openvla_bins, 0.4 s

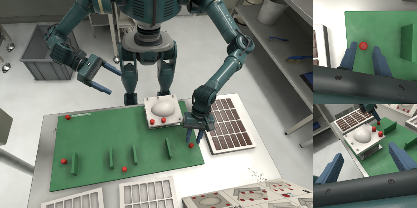R -166 -86 709, 86 46 23, -27 79 -55, 90. L 151 148 750, -10 85 51, -99 -10 -3, 32. Base. Camera 759, 6 -55 -83

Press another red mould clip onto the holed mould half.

128 128 128 128 128 128 209 126 143 144 128 128 128 74 128 128 128
